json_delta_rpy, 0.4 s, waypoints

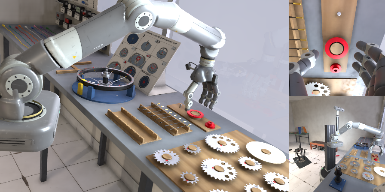R 723 249 72, 3 2 -100, 89 46 3, 87, tips 0 -57 176, 30 54 178, 0 54 178, -30 54 178. Base. Camera 232 -864 552, 21 90 -38, 98 -16 15

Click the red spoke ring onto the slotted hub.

{"arm": {"position": {"x": 0.1, "y": 1.2, "z": -35.7}, "rotation": {"roll": 0.0, "pitch": -0.2, "yaw": -0.5}, "grip": 0.58, "thumb": {"thumb_x": 0.0, "thumb_y": -0.2, "thumb_z": -0.1}, "index": {"index_x": 0.0, "index_y": -0.3, "index_z": 0.1}, "middle": {"middle_x": 0.0, "middle_y": -0.5, "middle_z": -0.3}, "ring": {"ring_x": 0.0, "ring_y": 0.4, "ring_z": 0.0}}}
